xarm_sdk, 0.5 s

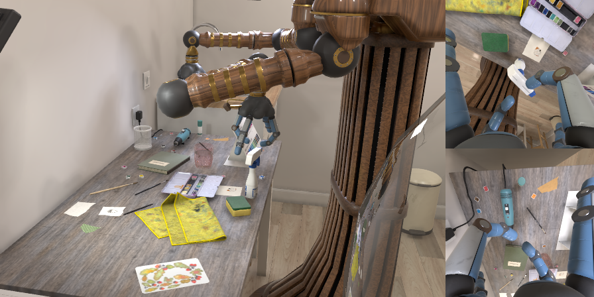R 561 -661 214, 0 0 -100, -55 84 0, 21, tips 0 -20 163, 144 0 160, 0 20 163, -146 0 157. L 277 -74 203, 0 0 -100, 91 -41 0, 40, tips 0 30 163, 145 0 158, 0 -30 163, -145 0 158. Base. Camera 342 1567 749, 3 -95 -33, -100 -4 3
right.set_servo_cartesian([560.7, -660.5, 214.0, 179.8, -0.1, -146.8])
right.set_gripper_position(89)
right.move_thumb(0.0, -20.2, 162.6)
right.move_index(143.5, 0.0, 159.8)
right.move_middle(-0.1, 20.0, 162.8)
right.move_ring(-145.9, 0.0, 157.5)
left.set_servo_cartesian([277.1, -73.7, 203.4, -179.9, 0.1, 65.6])
left.set_gripper_position(174)
left.move_thumb(0.0, 29.8, 163.1)
left.move_index(145.3, 0.0, 157.7)
left.move_middle(0.3, -29.8, 163.2)
left.move_ring(-145.4, 0.0, 157.8)
base.move(0.0, 0.0, 0.0)

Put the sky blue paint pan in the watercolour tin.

right.set_servo_cartesian([560.9, -660.4, 214.0, 179.8, -0.1, -146.8])
right.move_thumb(0.0, -19.9, 161.9)
right.move_index(147.4, 0.0, 155.9)
right.move_middle(-0.1, 19.8, 162.4)
right.move_ring(-146.4, 0.0, 157.5)
left.set_servo_cartesian([276.8, -73.6, 210.5, -179.7, 0.0, 65.6])
left.set_gripper_position(175)
left.move_thumb(0.0, 30.5, 162.7)
left.move_middle(0.3, -29.2, 163.6)
left.move_ring(-145.9, 0.0, 157.4)
base.move(0.0, 0.1, 0.0)
